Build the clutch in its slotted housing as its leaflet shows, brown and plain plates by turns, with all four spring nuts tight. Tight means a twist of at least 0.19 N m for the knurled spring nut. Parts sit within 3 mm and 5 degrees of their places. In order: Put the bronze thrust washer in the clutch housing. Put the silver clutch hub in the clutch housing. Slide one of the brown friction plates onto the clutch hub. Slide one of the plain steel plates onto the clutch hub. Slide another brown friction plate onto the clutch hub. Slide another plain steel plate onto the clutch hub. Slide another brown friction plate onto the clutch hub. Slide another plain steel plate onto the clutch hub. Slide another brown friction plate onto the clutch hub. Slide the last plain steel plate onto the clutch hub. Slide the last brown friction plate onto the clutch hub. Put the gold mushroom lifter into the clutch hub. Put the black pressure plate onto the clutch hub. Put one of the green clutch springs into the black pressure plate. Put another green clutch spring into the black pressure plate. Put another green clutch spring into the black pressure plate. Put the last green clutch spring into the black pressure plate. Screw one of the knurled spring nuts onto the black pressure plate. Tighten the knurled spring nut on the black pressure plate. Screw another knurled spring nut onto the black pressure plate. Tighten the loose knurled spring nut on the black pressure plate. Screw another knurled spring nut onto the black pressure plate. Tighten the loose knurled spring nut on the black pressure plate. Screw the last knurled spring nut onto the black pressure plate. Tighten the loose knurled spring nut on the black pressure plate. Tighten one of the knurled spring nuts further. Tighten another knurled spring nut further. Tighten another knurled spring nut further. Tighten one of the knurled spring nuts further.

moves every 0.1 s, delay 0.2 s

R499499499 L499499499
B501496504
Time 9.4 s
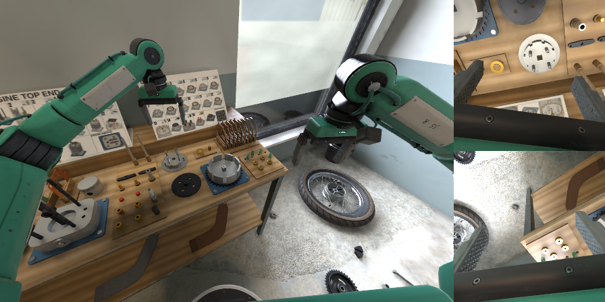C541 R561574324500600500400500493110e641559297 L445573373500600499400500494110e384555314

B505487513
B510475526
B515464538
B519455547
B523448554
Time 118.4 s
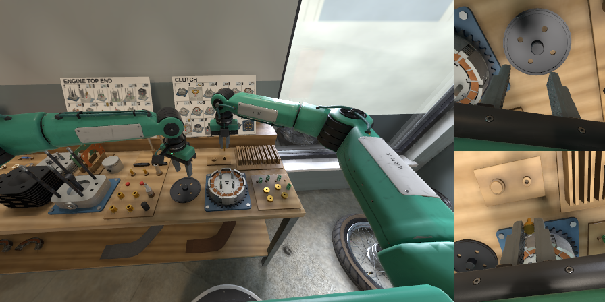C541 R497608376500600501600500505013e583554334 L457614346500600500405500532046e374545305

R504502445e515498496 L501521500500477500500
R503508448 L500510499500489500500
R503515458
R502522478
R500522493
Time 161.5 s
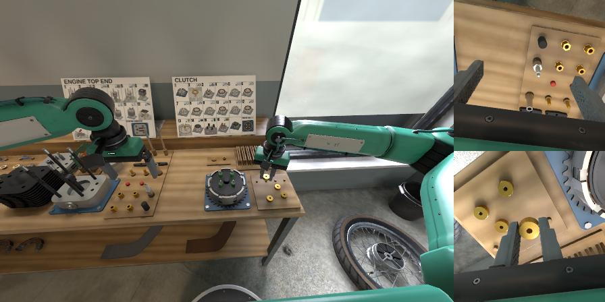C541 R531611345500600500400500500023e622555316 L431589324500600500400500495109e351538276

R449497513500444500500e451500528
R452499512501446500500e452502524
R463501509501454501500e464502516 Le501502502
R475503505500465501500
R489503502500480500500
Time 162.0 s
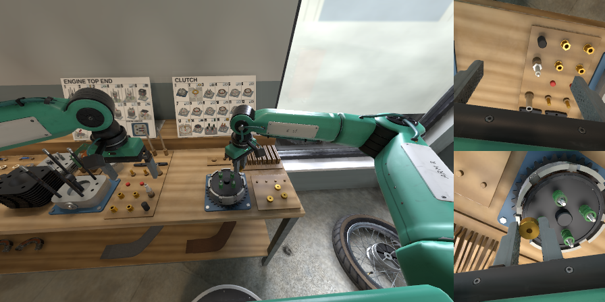C541 R508611351500600500437500422023e599555329 L431590324500600500400500495109e352538276

hold
hold
R501499499
hold
R501500499500496500500
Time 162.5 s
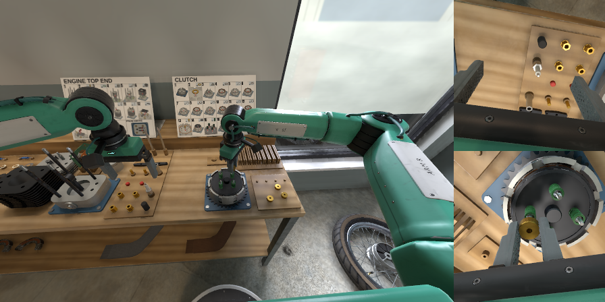C541 R505611351500600500452500412023e596555330 L431589324500600500400500495109e351538276

R502502498500492500500
R502506498500491500500
R501510498500492500500
R501509499
R501506499
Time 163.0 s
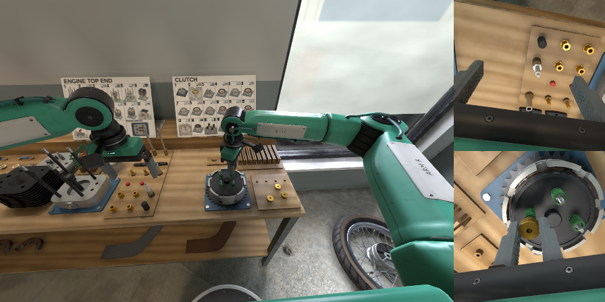C541 R505614351501600500463500407023e596556330 L431589324500600500400500495109e351538276

R501503499
hold
hold
R501500499500523500500
R501500499500546500500
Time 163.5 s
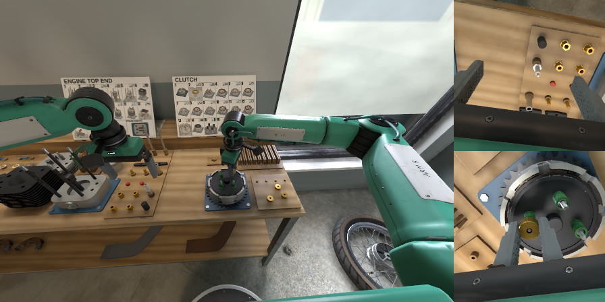C541 R505616351500600500463500407023e596557330 L431589324500600500400500495109e351538276

R501500499501555500500
R501500499501555500500
R501500499500555500500e500499500
R501500499500555500500
R501500499501555499500
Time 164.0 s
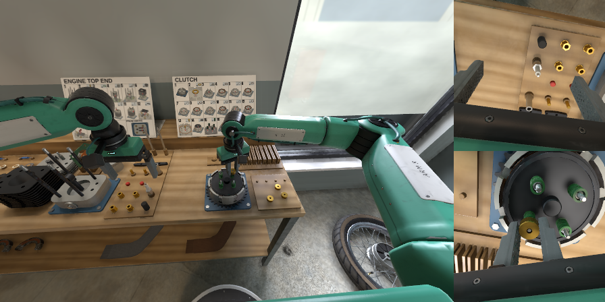C541 R505616351500600500403500477023e596558330 L431589324500600500400500495109e351538276

R501500499501555499500
R501500499500555500500
R501500499500556500500e500500500
R501500499500556500500
R501500499500555500500
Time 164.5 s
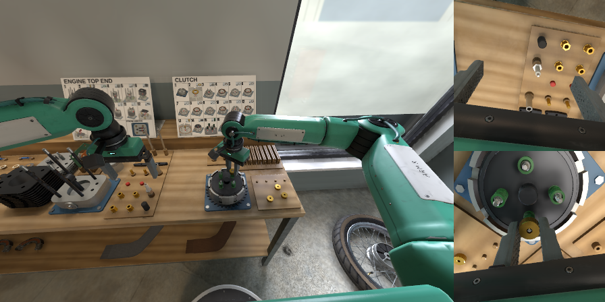C541 R505616351500600500432500573023e596558330 L431589324500600500400500495109e351538276

R501500499501555500500
R501500499501555499500e497499501
R501500499500555500500
R501500499500555500500
R501500499501555500500e500499500
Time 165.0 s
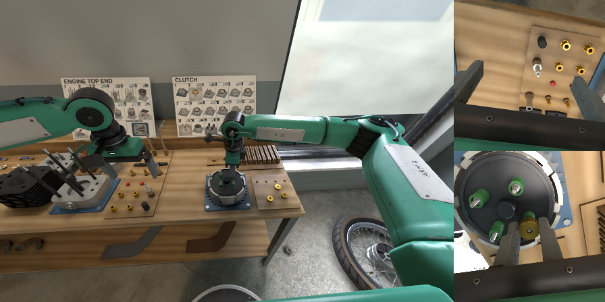C541 R505616351500600499529500596023e596558330 L431590324500600500400500495109e351538276

R501500499501555500500
R501500499500556499500
R501500499500556499500
R501500499501555499500
R501500499501555499500e497499501
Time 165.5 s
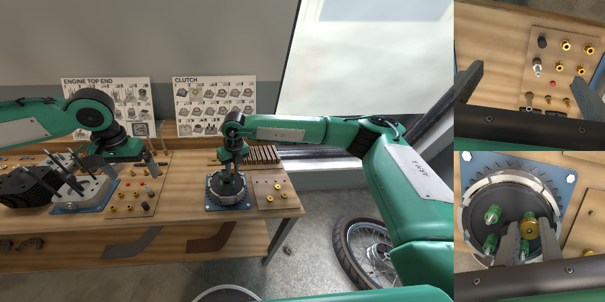C541 R505616351500600499597500523023e596558330 L431590324500600500400500495109e351538276

R501500499500555499500
R501500499500555500500
R501500499500555500500e499497500
R501500499500555499500
R501500499500555499500
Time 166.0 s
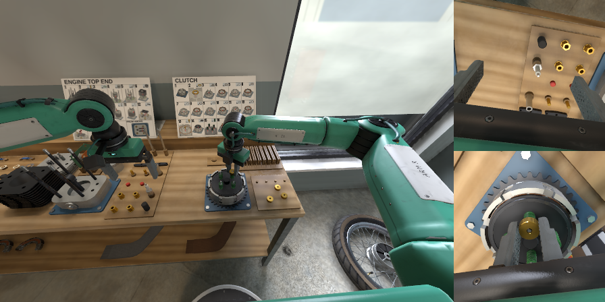C541 R505615351500600500561500421023e596556330 L431589324500600500400500495109e351538276

R501500499500552499500
R501500499500532500500
R501500499500511500500
hold
hold
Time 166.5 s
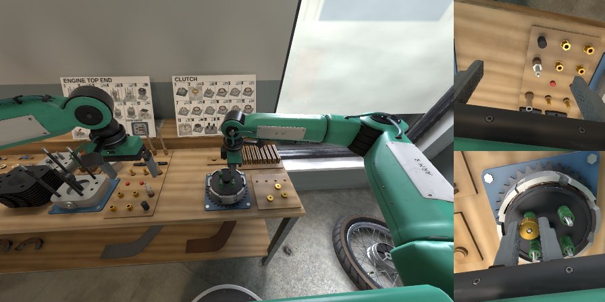C541 R505615351500600500505500400023e596556330 L431589324500600500400500495109e351538276

R501500499500500500514
R501500499500500500507
R500499499500496500500
R500499499500476500500
R501499499500456500500
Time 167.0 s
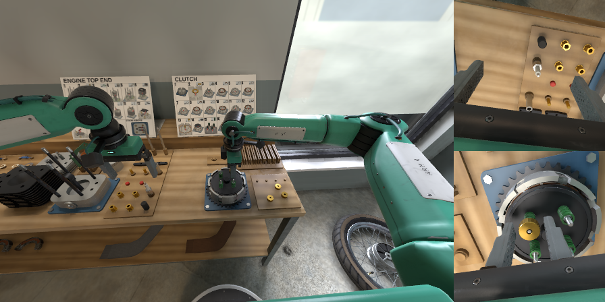C541 R505616351500600499507499400030e596556330 L431589324500600500400500495109e351538276

R501499500500447500500
R501499500500445500500
R501499499500444500500
R501499499500445501500e500500500
R501499499500445501500
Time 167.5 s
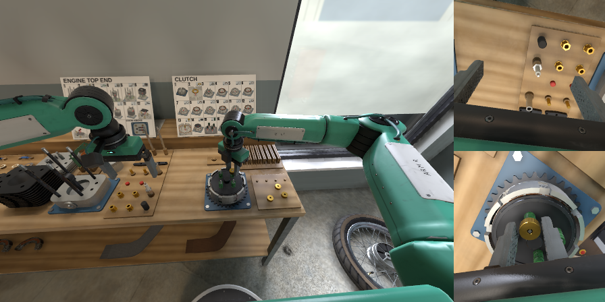C541 R505616351501600500585499448030e596557330 L431589324500600500400500495109e351538276

R501499499500445500500
R501499499500445500500
R500499499500445500500
R501499499500444500500
R501499499500444500500e500499500
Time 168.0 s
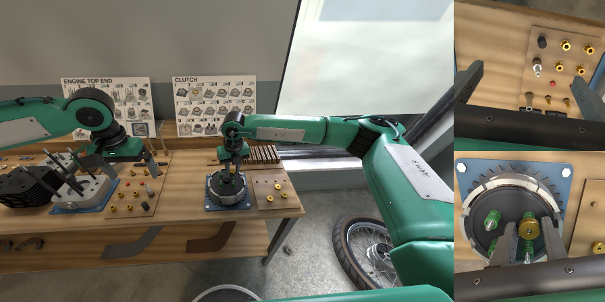C541 R505616351501600500588499547030e596558330 L431589324500600500400500495109e351538276

R501499499499445500500
R500499499499445500500
R500499499500445501500
R501499499500445501500
R501499499500445500500e500499500
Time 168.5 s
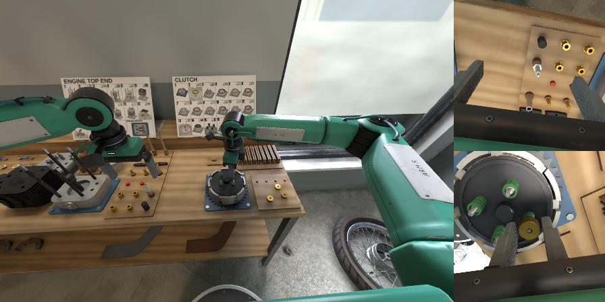C541 R505616351501600500503500600030e596558330 L431589324500600500400500495109e351538276

R501499499500445500500
R501499499499445500500
R501499500499445500500
R500499500500445500500
R500499499500444500500
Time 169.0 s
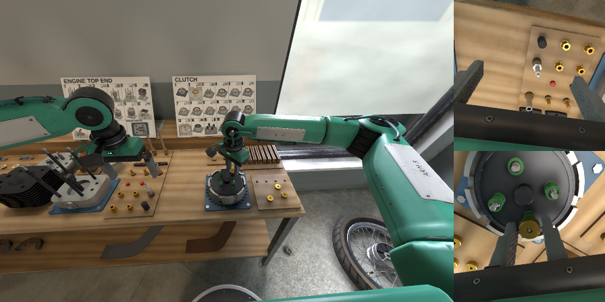C541 R505616351501600499415501552030e596558330 L431589324500600500400500495109e351538276

R501499498500444500500e500499500
R501499499500445500500
R501499499499445500500
R501500499499445500500
R501499499500445500500
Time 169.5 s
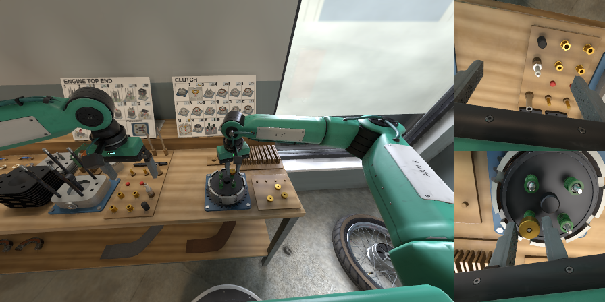C541 R505616351501600500412500452030e596558330 L431589324500600500400500495109e351538276

R501499499500452500479
R500499499500491500500e500497500
R501499499500533500500
R501499499500552500500
R501500500500555500500
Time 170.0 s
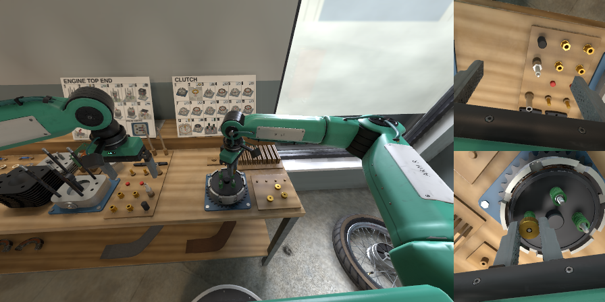C541 R505615351501600500428500431023e596557330 L431589324500600500400500495109e351538276

R501500500501556500500
R501499499501556500500
R501500500501555500500
R501500500501555500500e500497500
R501499499501555500500
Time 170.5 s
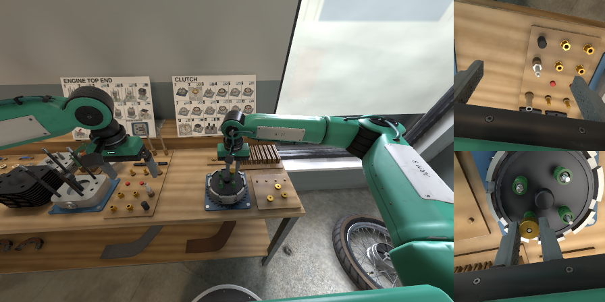C541 R505615351500600499404501529023e596558330 L431589324500600500400500495109e351538276

R501499499501555499500
R501500500500555499500
R501500500501556500500
R501500499501556500500
R501500499501555500500
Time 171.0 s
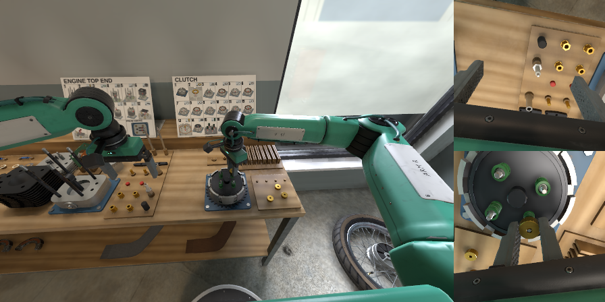C541 R505616351500600500467501594023e596557330 L431589324500600500400500495109e351538276

R501500500501555500500
R501500500501555500500e497498501
R501499499501555499500
R501500499501555499500
R501500499501556500500
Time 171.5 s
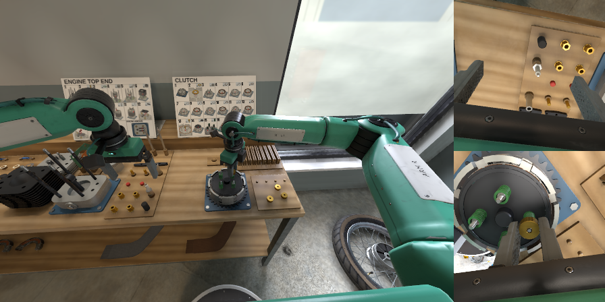C541 R505617351500600500565500576023e596558330 L431590324500600500400500495109e351538276

R501499499501556500500e499498500
R501499499500555499500
R501499499500555499500
R501499499501555499500
R501500499501555500500
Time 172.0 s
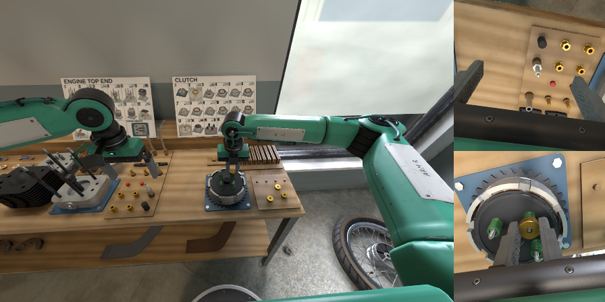C541 R505616351500600499598500481023e596557330 L431590324500600500400500495109e351538276

R501500499500555500500e499497500
R501499499500555499500
R501499499500556499500
R501499499500552500500
R501499499500532500500
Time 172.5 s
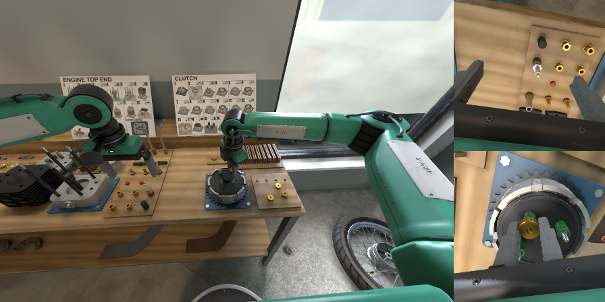C541 R505615351501600500533500406023e596554330 L431588324501600500400501495109e352538276

R501499499500511500500
hold
hold
R501499499500500500515
R501499499500500500507
hold
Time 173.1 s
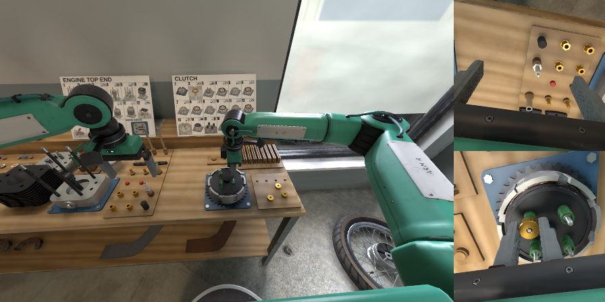C541 R505615351500600500505500400023e596555330 L431588324500600500400500495109e351538276

hold
R500500500500496500500
R500500499500477500500
R501499499500456500500
R501499499500446500500
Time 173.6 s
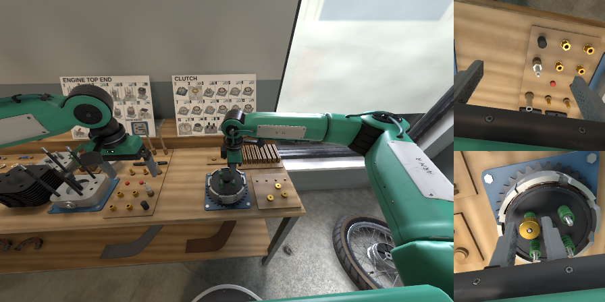C541 R505615351500600500512500401030e596555330 L431588324500600500400500495109e351538276

R501499499500445500500
R501499499500445500500
R501499499500445500500
R501500499500445500500e500498500
R501500499500445500500
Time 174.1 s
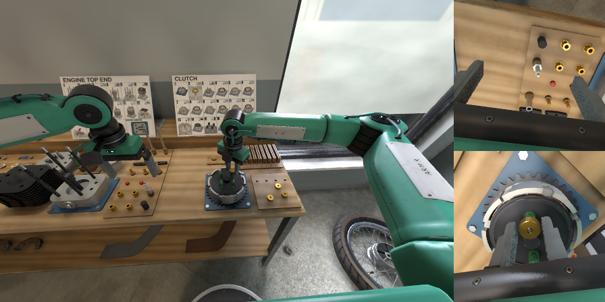C541 R505615351501600500590499457030e596556330 L431588324500600500400500495109e351538276

R500499499499445500500
R500499499499444501500
R501499499500444501500
R502499499500445500500
R501499499500445500500
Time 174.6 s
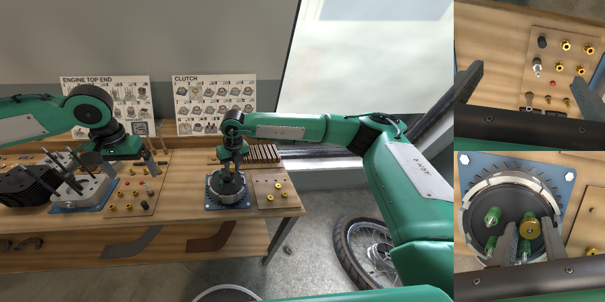C541 R505615351500600499582500557030e596556330 L431588324500600500400500495109e352538276

R500499499500445500500
R501499499500445500500e500499500
R501499499499445500500
R501499500499445500500
R500500500499445501500
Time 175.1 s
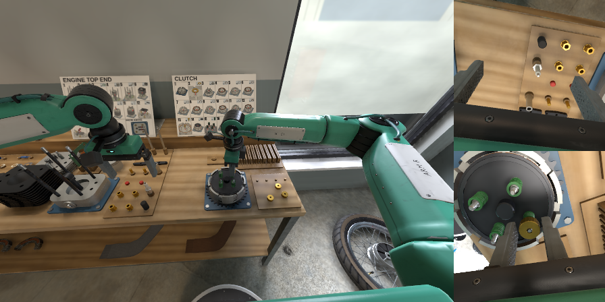C541 R505615351501600500492500600030e596556330 L431588324500600500400500495109e351538276

R501500499500445501500
R501499499500445500500
R501498499500444500500e500498500
R500499499500444500500
R501499499500445500500
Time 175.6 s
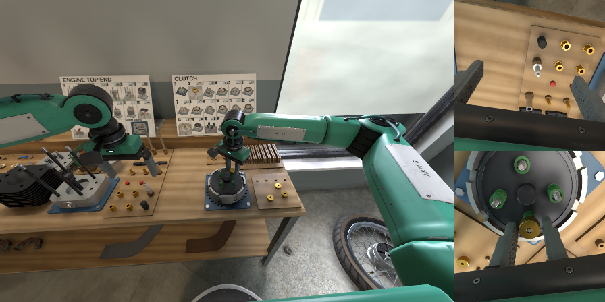C541 R505615351501600500410501543030e596557330 L431588324500600500400500495109e351538276

R501500499499445500500
R501499499499445500500
R500499499500445500500
R500499499500445500500e500497500
R501499499500452500480
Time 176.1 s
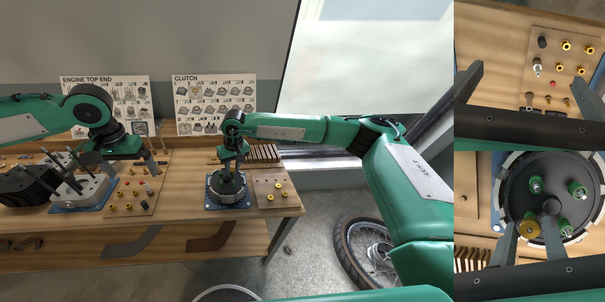C541 R505614351501600500418500443030e596557330 L431587324500600500400500495109e351537276

R501499499500491500500
R501500499500533500500
R501500499500552500500
R501500499500555500500
R501500499500555500500
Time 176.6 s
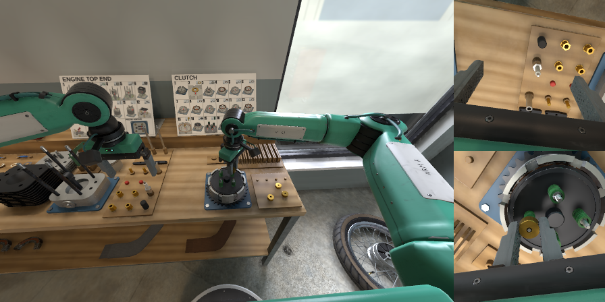C541 R505614351501600500427500431024e596556330 L431587324500600500400500495109e352537276

R501500499501556500500
R501500499501556500500
R501500499501555500500e500497500
R501500499500555500500
R501500499500555500500
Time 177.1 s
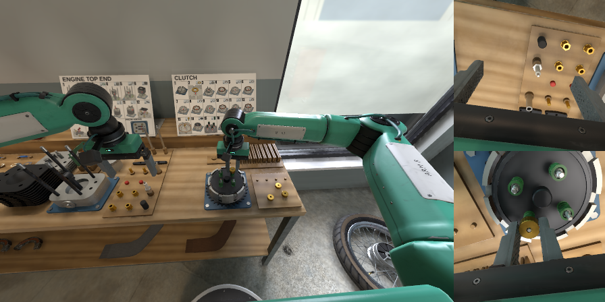C541 R505614351500600500404500529023e596556330 L431587324500600500400500495109e351537276

R501500499500555500500
R501500499501556500500
R500500499501556499500
R500500499500555500500
R500500499500555500500
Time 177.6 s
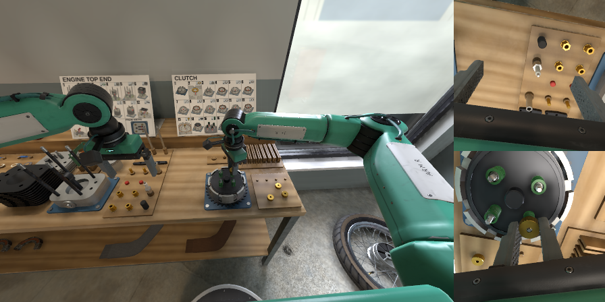C541 R505614351501600500488500599023e596556330 L431587324500600500400500495109e351537276

R501500499501555500500e500496500
R501500500501555500500
R501500500501555500500
R501500500501556499500
R501500500501556499500
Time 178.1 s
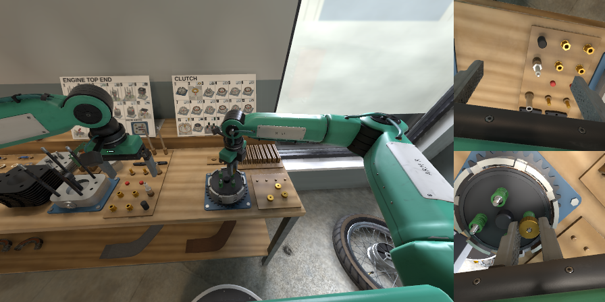C540 R505615351500600499573500569023e596556330 L431588324500600500400500495109e351538276

R501500500501555500500
R501500500501555500500
R501500500501555499500e497498501
R501500500500555499500
R501500500500555500500
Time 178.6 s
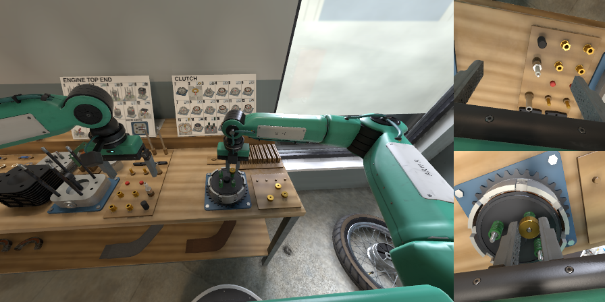C541 R505615351500600500596500471023e596556330 L431588324500600500400500495109e351537276

R501500499501556500500
R501500499501556499500e497498501
R501500500500551499500
R501500499500532500500
hold
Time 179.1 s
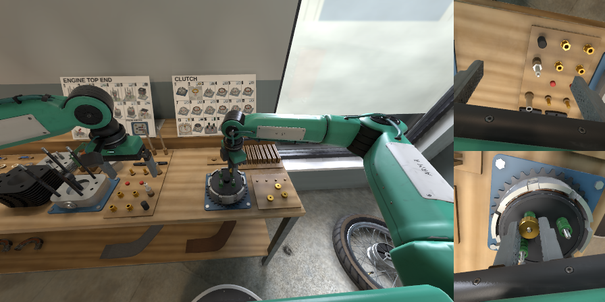C541 R505616351501600500515500401023e596556330 L431589324500600500400500495109e351538276

hold
R501500499500500500500
hold
hold
R501500499500499500514
R501500499500499500506
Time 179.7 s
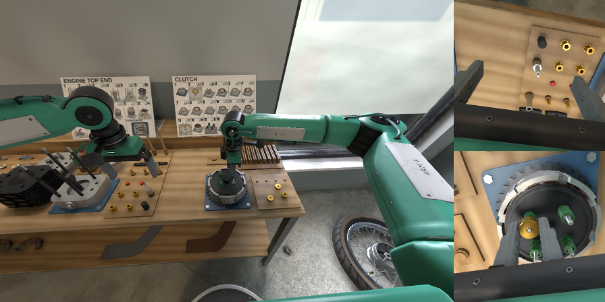C541 R505616351500600500504500400023e596556330 L431589324500600500400500495109e351538276

hold
hold
R501497499
R501494499
R502490499500500500506
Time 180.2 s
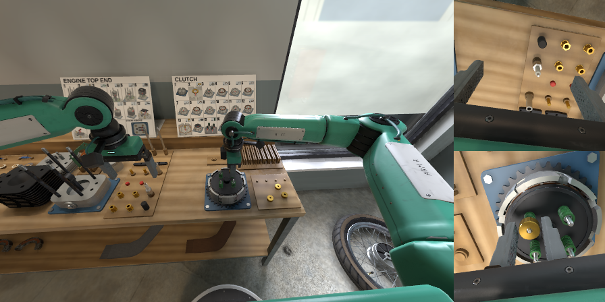C541 R505615351501600500505500400029e596556330 L431589324500600500400500495109e351538276

R507486496
R514484492500498500500
R522488488500487500500
R529494485500473501500
R532498484500460501500
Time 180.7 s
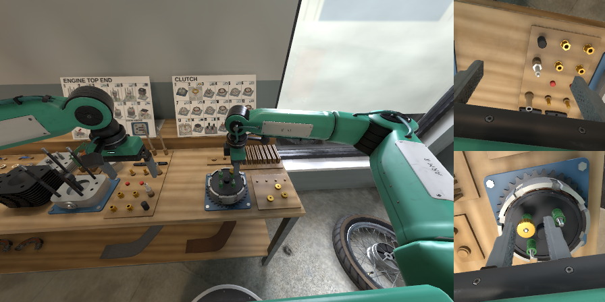C541 R511609348501600500513500401035e602553328 L431589324500600500400500495109e351538276

R532499483500452500500e530501484
R531499483500448499500e527500484
R531499484500447500500e527501482
R531499484500447500500
R531501483500447500500
